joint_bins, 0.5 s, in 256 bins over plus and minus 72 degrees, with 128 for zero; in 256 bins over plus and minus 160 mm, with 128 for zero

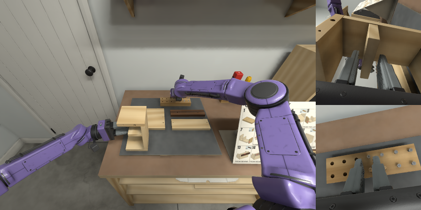R joints 112 34 43 75 -91 -47 -99, 725 -312 84, 62 -17 -77, -26 -97 0, 19. L joints 73 47 86 93 16 -55 -6, 503 12 149, -6 -100 0, 0 0 -100, 36. Torso joints 740. Base. Head -15 43. Camera 130 -21 612, 71 -20 -68, -27 -96 0

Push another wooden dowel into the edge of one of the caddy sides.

128 128 128 128 128 128 128 52 128 122 128 127 127 134 125 97 128 128 128 128 128 128
